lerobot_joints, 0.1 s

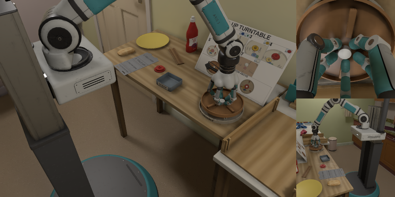R joints 23 54 94 -1 32 30, 571 -222 52, 0 0 -100, 60 -80 0, 30, tips 0 -24 147, 22 -7 147, 13 18 146, -14 19 147, -22 -7 146. Torso joints 706. Camera -94 -761 773, 38 66 -65, 84 -54 -7
{"j1.pos": 23.4, "j2.pos": 53.5, "j3.pos": 94.2, "j4.pos": -0.5, "j5.pos": 32.2, "j6.pos": 30.5, "grip.pos": 19, "thumb_x.pos": 0.0, "thumb_y.pos": -23.9, "thumb_z.pos": 146.7, "index_x.pos": 21.9, "index_y.pos": -6.9, "index_z.pos": 146.6, "middle_x.pos": 12.9, "middle_y.pos": 17.8, "middle_z.pos": 145.9, "ring_x.pos": -13.9, "ring_y.pos": 18.8, "ring_z.pos": 146.6, "little_x.pos": -21.9, "little_y.pos": -7.2, "little_z.pos": 146.2, "t1.pos": 705.7}

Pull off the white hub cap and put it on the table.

{"j1.pos": 23.3, "j2.pos": 54.6, "j3.pos": 93.6, "j4.pos": -0.5, "j5.pos": 31.8, "j6.pos": 30.5, "grip.pos": 20, "thumb_x.pos": 0.0, "thumb_y.pos": -24.4, "thumb_z.pos": 146.5, "index_x.pos": 22.1, "index_y.pos": -7.2, "index_z.pos": 146.6, "middle_x.pos": 14.2, "middle_y.pos": 18.7, "middle_z.pos": 146.4, "ring_x.pos": -14.3, "ring_y.pos": 18.6, "ring_z.pos": 146.4, "little_x.pos": -22.2, "little_y.pos": -7.4, "little_z.pos": 146.4, "t1.pos": 705.6}
